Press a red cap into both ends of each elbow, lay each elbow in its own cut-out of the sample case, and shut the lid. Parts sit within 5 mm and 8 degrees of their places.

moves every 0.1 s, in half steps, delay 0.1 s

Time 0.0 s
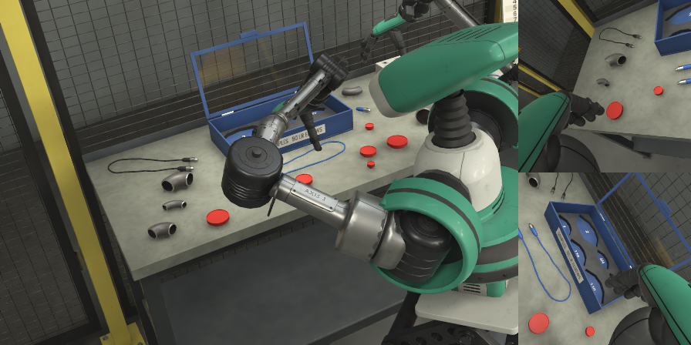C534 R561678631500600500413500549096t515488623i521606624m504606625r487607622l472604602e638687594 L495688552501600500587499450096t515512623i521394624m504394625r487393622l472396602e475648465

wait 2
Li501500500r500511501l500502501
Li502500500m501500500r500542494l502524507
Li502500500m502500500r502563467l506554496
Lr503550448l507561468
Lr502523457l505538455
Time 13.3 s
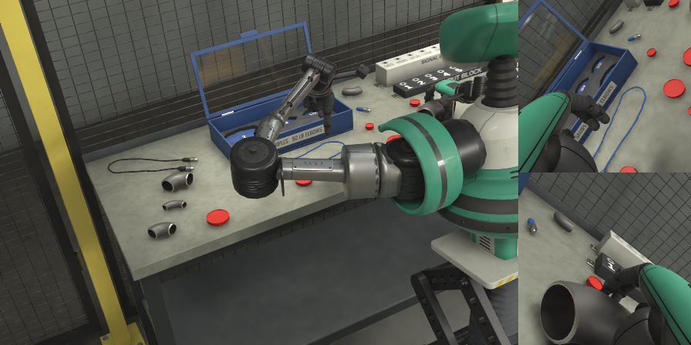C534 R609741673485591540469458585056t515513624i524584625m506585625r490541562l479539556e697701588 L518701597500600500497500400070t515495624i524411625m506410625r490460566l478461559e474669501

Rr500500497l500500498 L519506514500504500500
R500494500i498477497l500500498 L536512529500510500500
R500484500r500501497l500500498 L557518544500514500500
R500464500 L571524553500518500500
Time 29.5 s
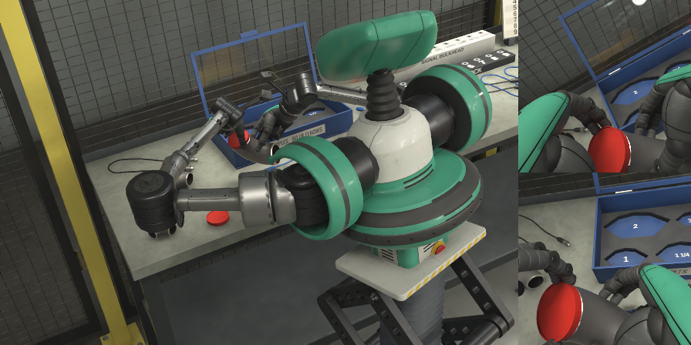C534 R469715608439572467484529594013t515541618i522570624m506570623r490543556l478542551e579708617 L462712604516595527535520409052t513487624i523421625m506419625r490457556l478458551e424676492

R500504497t502512496i499485496m500486497 L497480495
Rt497477511i502507503m500507505r500497510l501497508 L494466489
Rt497481511i502505503m500506506 L495474490
Rt498485509i501503503m500503505 L498488496
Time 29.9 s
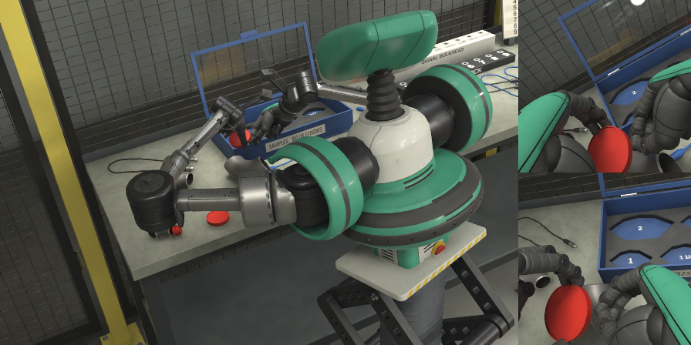C534 R469716607439572467483529594003t516544619i523563624m506562623r490540561l479540555e579709617 L461708603516595528535521409052t514487624i523421625m506419625r490457556l478458551e424674490

Rt500499502m500498501l500500502
Rt500504500i500496500m500495500 L500500500
Rt500505500i500494500m500495500
Ri500494500m500495500
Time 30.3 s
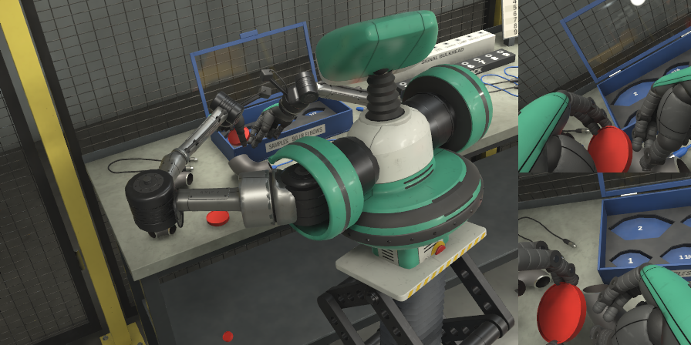C534 R469716607439572467483529594008t515538624i524562626m506560625r490540566l479539559e579709617 L461707602516595527535521409052t514487624i523421625m506419625r490457556l478458551e424674490

Rt500503500i500494500m500495500
Rt500503500i500494500m500495500
Ri500494500m500495500
Rt500504499i500496499m500498499
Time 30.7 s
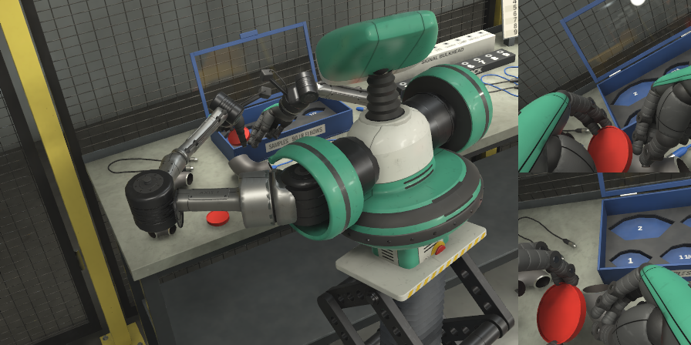C534 R469716607439572467483529594000t515542624i524556626m506555625r490540566l479539559e579709617 L461707602516595528535521409052t514487624i523421625m506419625r490457556l478458551e424674490

Rt502520492i498490496m499491495r500501498l500500498
Rt504534482i496484492m499485491r500500497l501500497
Rt503526487i497488494m499488493r500500497l501501497
Rt502515494i497493497m500493497r500500497l501501497
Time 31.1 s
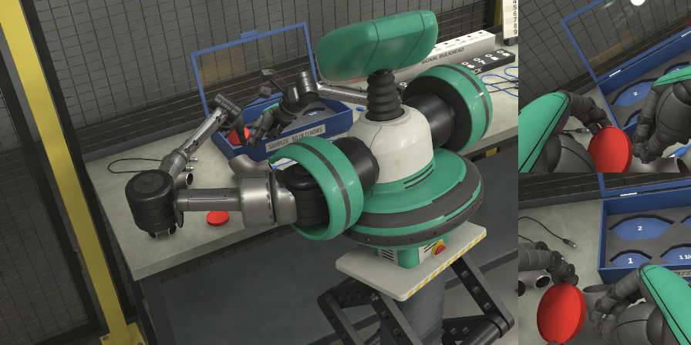C534 R469716607439572467483529594000t515548623i525551625m505551624r490540564l479539558e579709617 L461707602516595528535521409052t514487624i523421625m506419625r490457556l478458551e424674490

R500498500503496500500t501505498i497497499m501499499l500500499 L497498495499500502500
R498498499506488500500t500481505i501512503m501514504r500500501l501500501 L490494484495502503500
R498500499510478498500t499463505i503530503m500535505l500500502 L481490467490504505500
R497500497517466499500t498449504i502537502m500539505r500501503l500500502 L469488447485506508500
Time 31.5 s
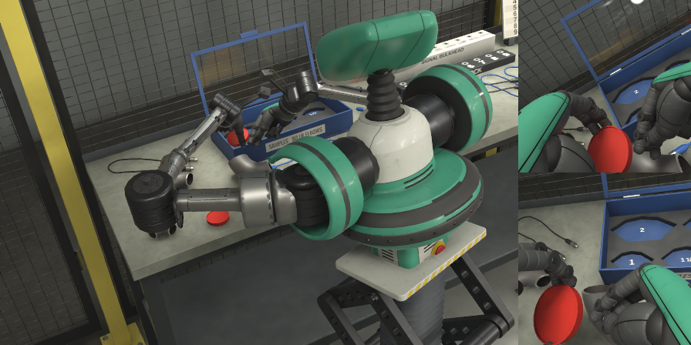C534 R469716607442573465477527594000t516556619i525554625m505549621r490540563l479540556e580708617 L459707600514596525534519408052t514487624i523421625m506419625r490457556l478458551e424673487

R496500499523456498500t498455502i500528500m501530502r500500502l500500502 L461486435482506511500
R496500499524452497500t499477499i498514498m502515499r500500502l500500502 L458484429481506513500
R497498497524452497500 L458484429480508511500
R495498496524452497500r500500501l500499501 L458484429480508511500
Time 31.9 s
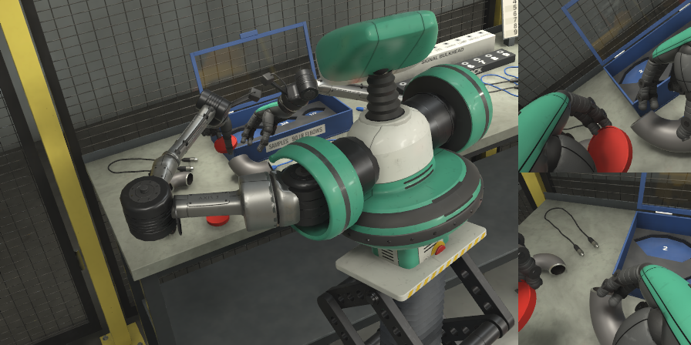C534 R469716607454580461452515587066t514506624i525588627m505586626r490540565l479540558e582706618 L452704588508599514529511405052t514487624i523421625m506419625r490457556l478458551e424671478

R494500498524450497500 L461486438481506510500
R494500498524450497500 L471490454485504508500
R495500496523452498500t501500501i499499500 L484492473490504505500
R497500495523452498500 L494496489
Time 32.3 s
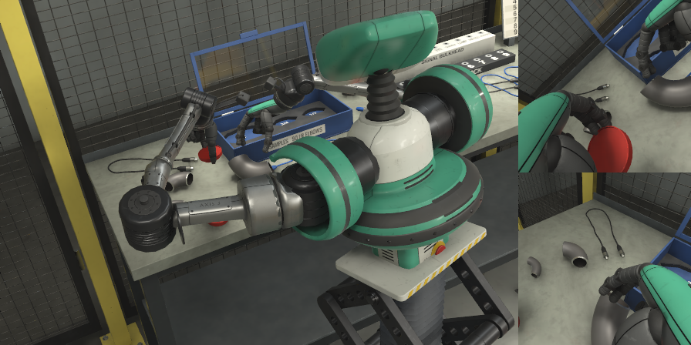C534 R468717606473589462421502562072t514503624i525591626m506590626r490540566l479539560e580702620 L443702574501600501524501403052t514487624i523421625m506419625r490457556l478458551e425670469

R497500495524452497500
R495500496524452497500
R495500496524450497500
R497500495524450497500
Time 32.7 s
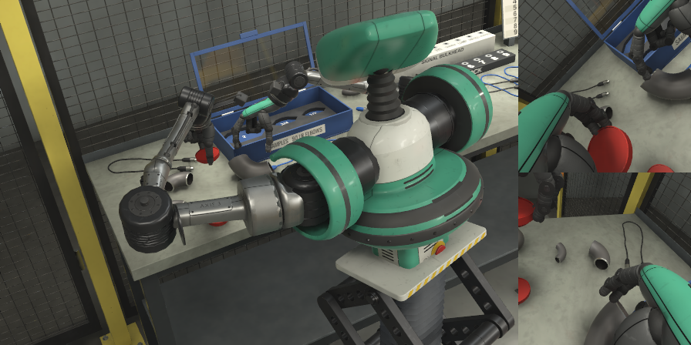C534 R468717605488595471404497529072t515503625i524590626m506590626r490540566l479539560e576700621 L442701573500600500523500403052t514487624i523421625m506419625r490457556l478458551e425670469

R497500492524452497500e476480503
R497502495524452497500
R497502495524450497500
R498502493524450497500
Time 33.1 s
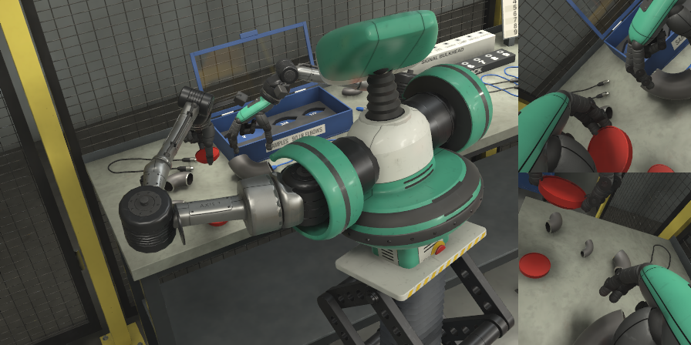C534 R467717605498599483400497497072t515503625i524590626m506590626r490540566l479539560e572697621 L442701573500600500523500403052t514487624i523421625m506419625r490457556l478458551e425670469

R497500492524452497500
R498500493524452497500
R498502493524452497500
R498502493524452497500
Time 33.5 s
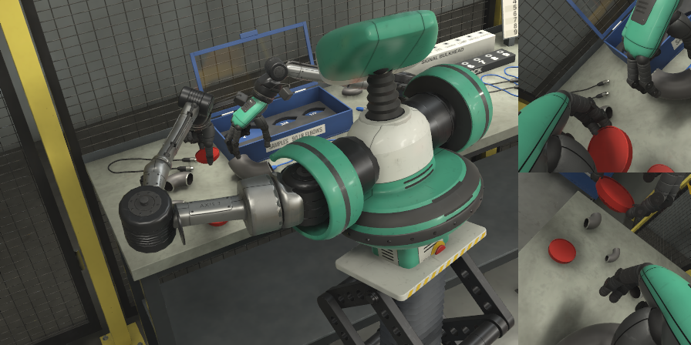C534 R467718604504600504410505457072t515503625i524590626m506590626r490540566l479539560e564693620 L442701573500600500523500403052t514487624i523421625m506419625r490457556l478458551e425670469

R501502493524450497500
R501500493524450497500
R500502494524452497500
R498502493524454497500
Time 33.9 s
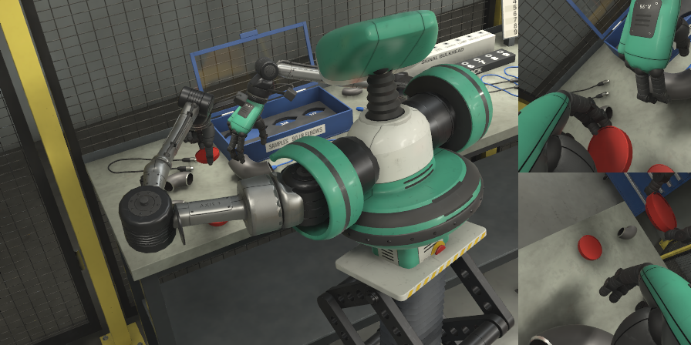C534 R467718603502598520428516432072t515503625i524590626m506590626r490540566l479539560e560691619 L442701573500600500523500403052t514487624i523421625m506419625r490457556l478458551e425670469

R501502493518458497500
R501502496515468497500
R500500497510482498500
hold
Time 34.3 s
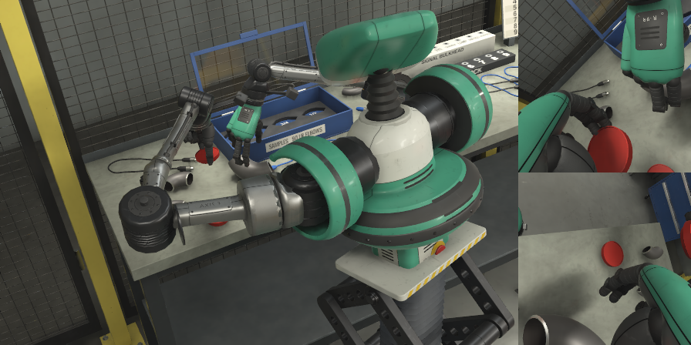C534 R467719603496594535453529417072t515503625i524590626m506590626r490540566l479539560e555689618 L442701573500600500523500403052t514487624i523421625m506419625r490457556l478458551e425670469

R500500500500498500500
hold
hold
hold
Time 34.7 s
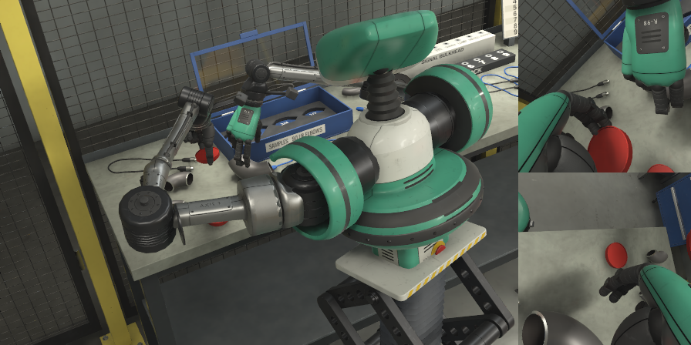C534 R466719603496593535455530416072t515503625i524590626m506590626r490540566l479539560e555689618 L442701573500600500523500403052t514487624i523421625m506419625r490457556l478458551e425670469

R500510506
R500524513
R499542523
R496552529500502500500e510514501
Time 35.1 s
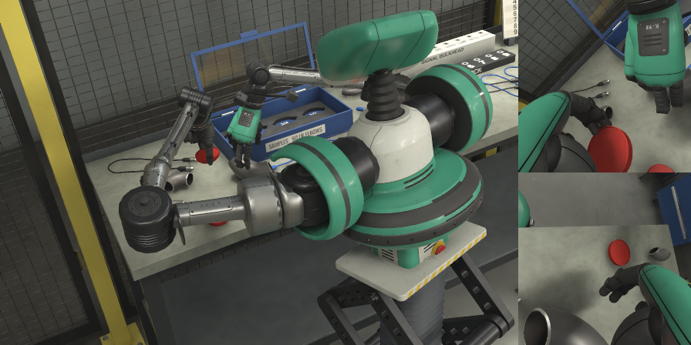C534 R466722604496594535455529416072t515503625i524590626m506590626r490540566l479539560e555690618 L442701573500600500523500403052t514487624i523421625m506419625r490457556l478458551e425670469

R496552526
R499546520
R498542514
R498536514 Lt503465492m500516497
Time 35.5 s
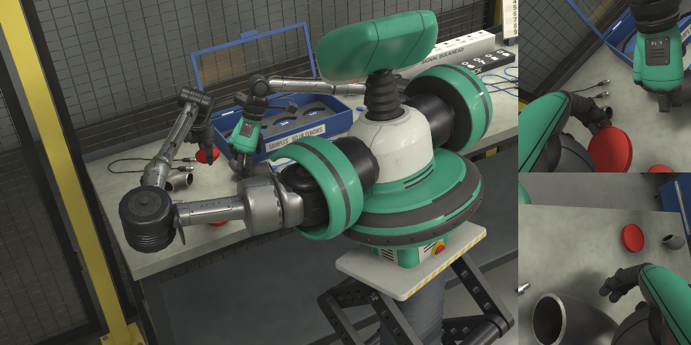C534 R466734610496594535454530416072t515503625i524590626m506590626r490540566l479539560e557694618 L442701573500600500523500403052t514487624i523421625m506419625r490457556l478458551e425670469

R498534511
R498532511
R499524507
R500516506
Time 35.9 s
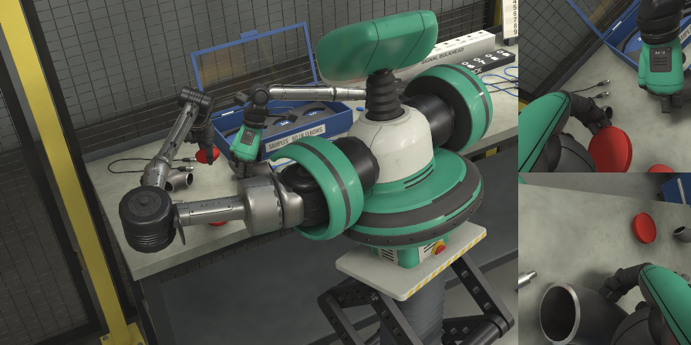C534 R465741612496594535454530416072t515503625i524590626m506590626r490540566l479539560e557696617 L442701573500600500523500403052t514487624i523420625m506419625r490457556l478458551e425670469

R502510504
hold
Rr500500502
hold
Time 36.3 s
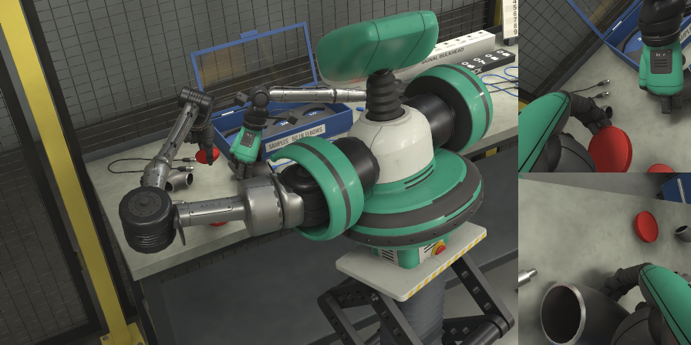C534 R465741612495593535454529416072t515503625i524590626m506590626r490540565l479539559e557697617 L442701573500600500523500403052t514487624i523420625m506419625r490457556l478458551e425670469

Rt500501500m500497500
Rt500503500i500498500m500495500
R502506504
Rt500503500i500498500m500495500
Rt500503500i500498500m500495500
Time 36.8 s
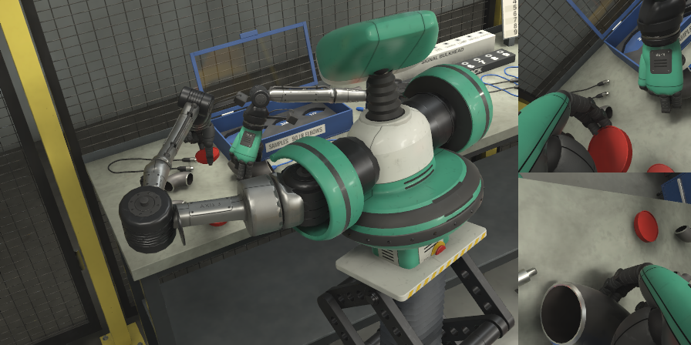C534 R465741612495593535454529416066t515506625i524588626m506586626r490540565l479539559e557697617 L443701573500600500523500403052t514487624i523420625m506419625r490457556l478458551e425670469

Rt500503500i500498500m500500499
Rt500503500i500497500
Rt500503500
Rt500499499i500497499
Rt500498500i500497500
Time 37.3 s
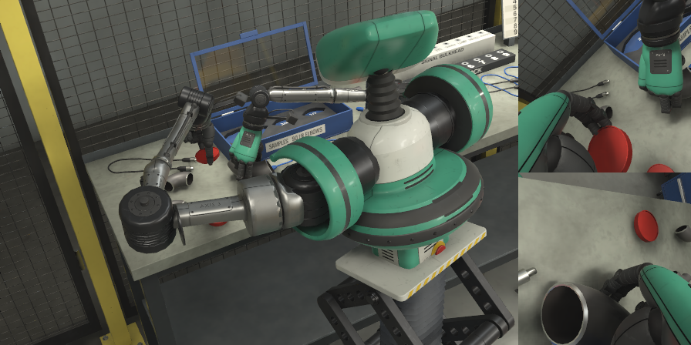C534 R465741613495593535454529416062t515509625i524585626m506586625r490540565l479539559e557697617 L443701573500600500523500403052t514487624i523420625m506419625r490457556l478458551e425670469

Ri500496500
Rt501516500i500494500m500493500r499500500l500501499
Rt502532495i499486498m500486498r500500498l501500498
Rt503543489i498480497m499480496r500500497l501500497
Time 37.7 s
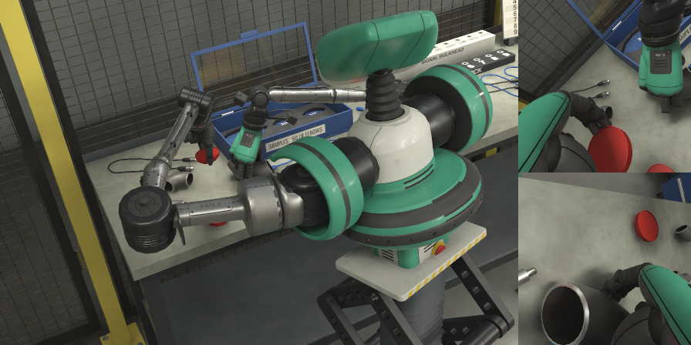C534 R465742613495593535454530416058t515510625i524582626m506584625r490541564l478539559e557697617 L442701573500600500523500403052t514487624i523420625m506419625r490457556l478458551e425670469

Rr500500497l501501497
Rt503541488i498478496m500477494r500500497l501501497
Ri498478496r500501497
Rl500500498
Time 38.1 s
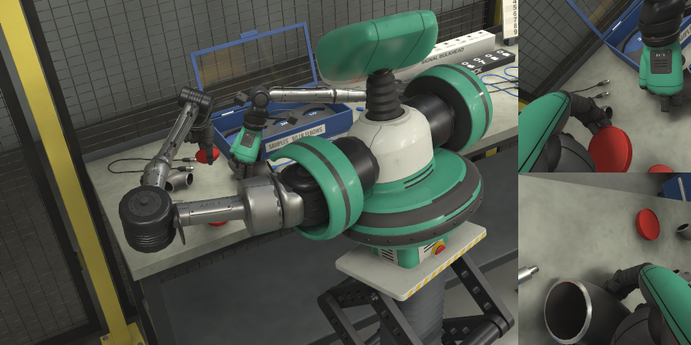C534 R465742613496593536454530416053t515514624i524581625m505583625r490541560l479540555e557697617 L442701573500600500523500403052t514487624i523420625m506419625r490457556l478458551e425670469

hold
Rr500501498l500500498
hold
R501496498 L503498500
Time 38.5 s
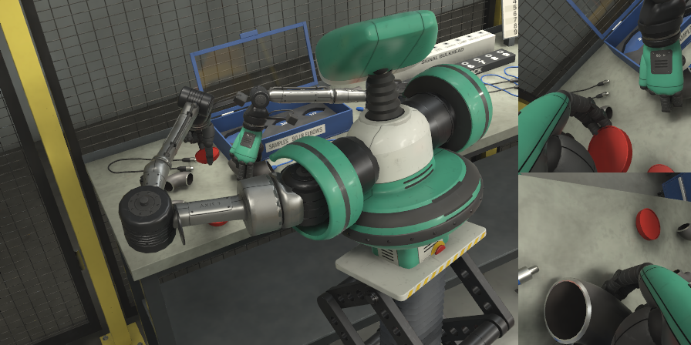C534 R465742613496593535454530416052t515514624i524580625m505583625r490543557l479540553e557697617 L442701573500600500523500403052t514487624i523420625m506419625r490457556l478458551e425670469

R501486498r500500498l500501499 L506494508504498498500
R500470500 L513488519508496497500e499490510
R502444501499502502500 L522478532512496492500
R506426502499506502500 L530470545518494489500
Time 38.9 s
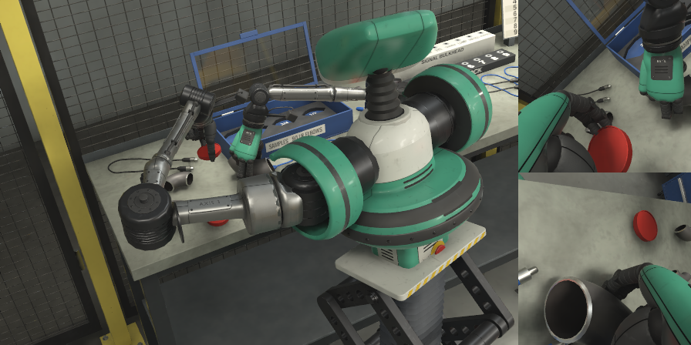C534 R465737613496594535454529416052t515515624i524580625m506583625r490543556l478541551e557695617 L445699578503600505525504403052t514487624i523420625m506419625r490457556l478458551e425668471

R517418504496518502500 L535470551522492487500
R529420509493530505500 L536470553523492488500
R544436514491542508500e556484524 L536476553520494489500
R551452518491550508500e570492523 L535484551519494487500t502466492m501517496
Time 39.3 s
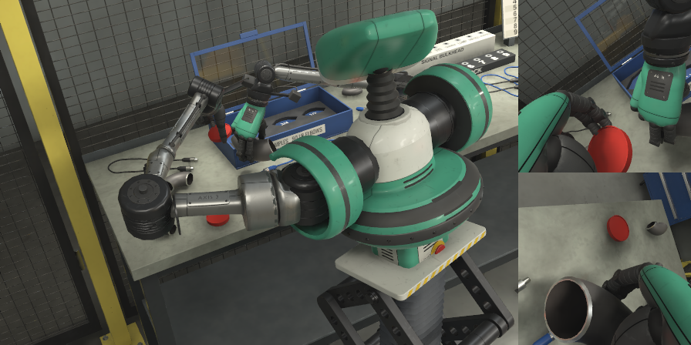C534 R471722615500595531436524427052t515515624i524580625m506583625r490543556l478541551e564691621 L453693589512597520531516406052t514487624i523420625m506419625r490457556l478458551e424668479

R554462517488554508500e572496517 L530500545516494490500e499502528
R552466519488556508500 L522512535512496495500
R554466517488556508500 L516516522508498497500
R554468517488554508500 L508516509
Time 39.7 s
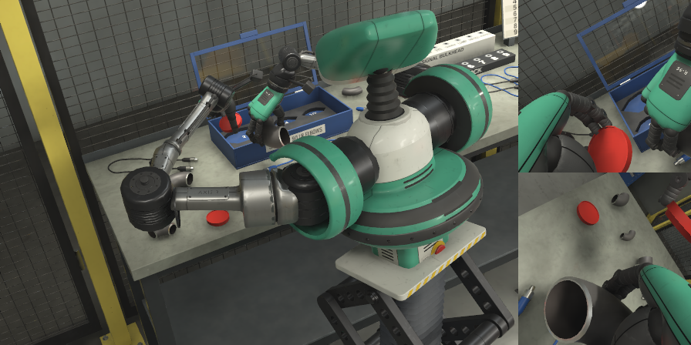C534 R483715619504597522411514457052t515515624i524580625m506583625r490543556l478541551e580690624 L458695598517594529535522409052t513487624i524420625m507419625r490457556l478458551e424670484

R552468516488554508500 L505508504
R549468516488554508500
R546470514486554507500
R542472513485554505500
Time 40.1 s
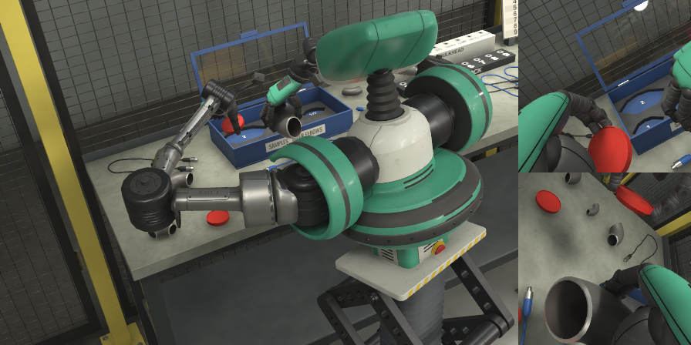C534 R492710621505599513401506490052t515515624i524580625m506583625r490543556l478541551e591689624 L458696599517594530536522409052t513487624i524420625m507419625r490457556l478458551e424670485

R532476509482554506500
R523480507482552506500e530488496
R514486502478552504500e520490499
R504488498475550505500 Lt504466492
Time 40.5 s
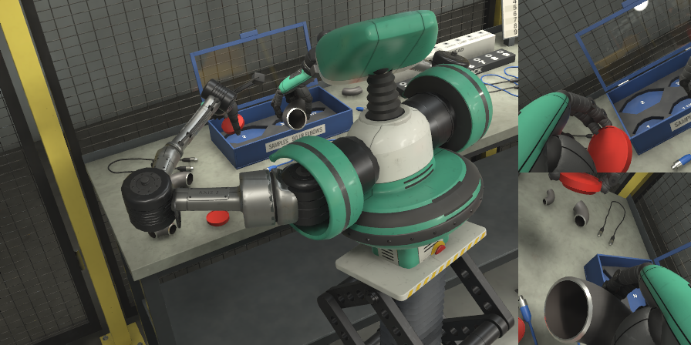C534 R499706623502600498404502529052t515515624i524580625m506583625r490543556l478541551e600687622 L458696599517594530536522409052t513487624i524420625m507419625r490457556l478458551e424670485

R492496493474548506500
R481500489471548506500
R469508484468546507500
R457512479465544507500
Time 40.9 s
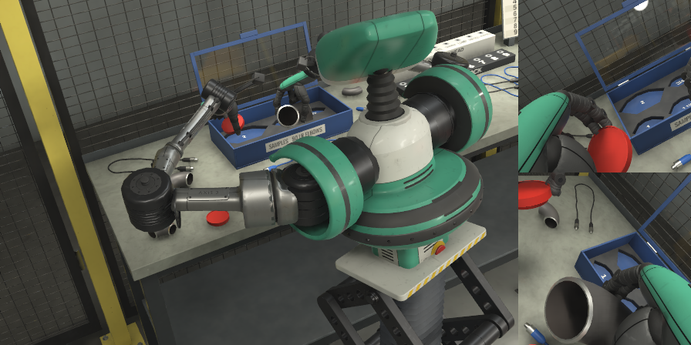C534 R496707620493597478420507560052t515515624i524580625m506583625r490543556l478541551e599688622 L458696599517594530536522409052t513487624i524420625m507419625r490457556l478458551e424670485

R447520473462542507500
R440524469462540507500
R437526469461540509500 Lt505466492
R437524469461540509500
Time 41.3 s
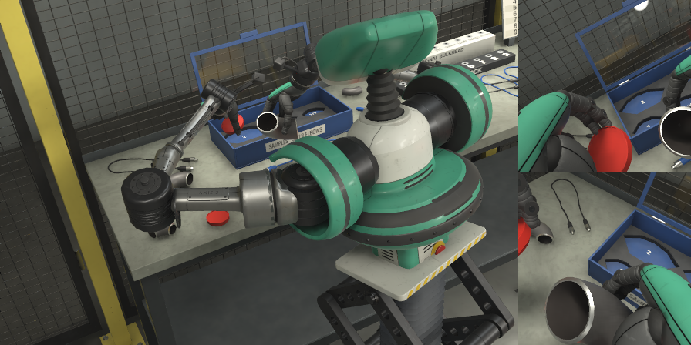C534 R483712614477587457441523578052t514515624i524580625m506583625r490543556l478541551e590693623 L458696599517594530536522409052t513487624i524420625m507419625r490457556l478458551e424670485

R438524468462540510500e460528492
R441522467465536510500e461526490
R454518476472528508500e471524491
R470512482480520504500e481518491
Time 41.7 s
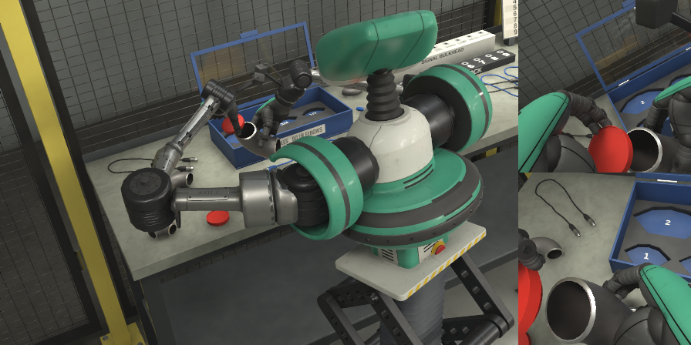C534 R469717607458571444461542582052t513515624i524580625m506583625r490543556l478541551e581700621 L458696598517594530536522409052t514487624i524420625m507419625r490457556l478458551e424670485

R488502492490510502500 L501498498
hold
R503496500t505537489i497478495m501477493l500501499
hold
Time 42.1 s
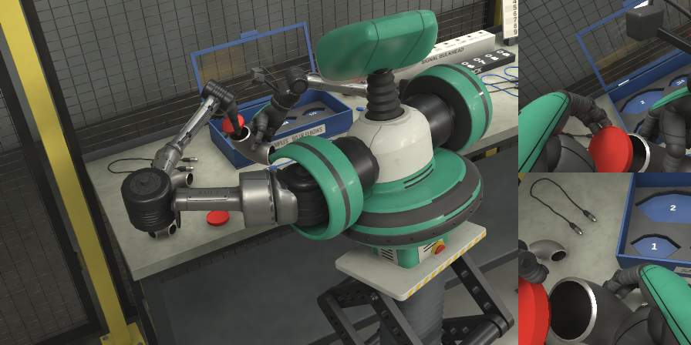C534 R466718606453567442466546582051t513515624i524580625m506583625r490543556l478541551e578702620 L458696598517594530536522409052t514487624i524420625m507419625r490457556l478458551e424670485

hold
L503502503499500504500
R503496500500502500500 L506508505496498507500
L511514509495496512500
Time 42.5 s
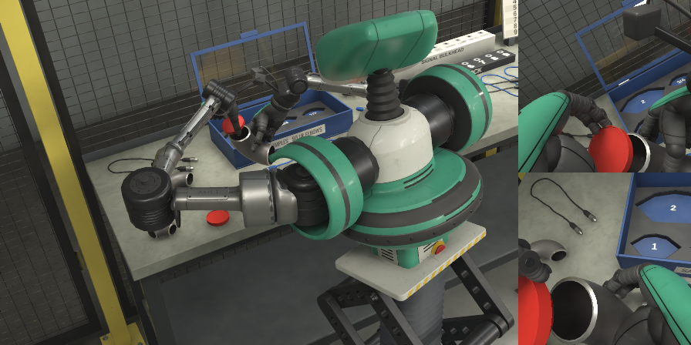C534 R466719606453567443466546582051t513515624i524580625m506583625r490543555l478542551e578702620 L459696599515594529535522409052t514487624i524420625m507419625r490457556l478458551e424670485

R502496501 L512520513494496516500
L512518513495498515500
L508512509496498510500
Rt506538489i497478496 L505504504498498506500
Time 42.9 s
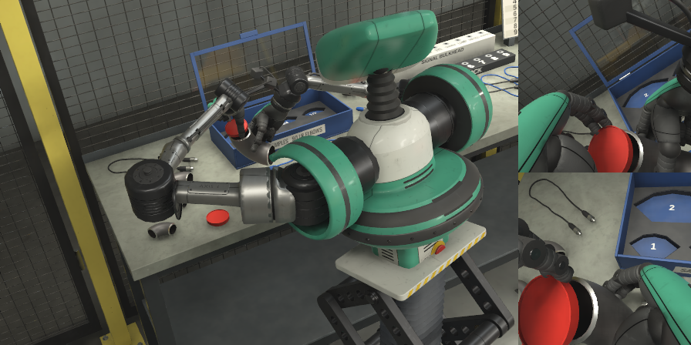C534 R466719606452567443467546582051t513515624i524580625m506583625r490543555l478542551e578702620 L460700601505597526535522409052t514487624i524420625m507419625r490457556l478458551e424670491

hold
hold
hold
hold
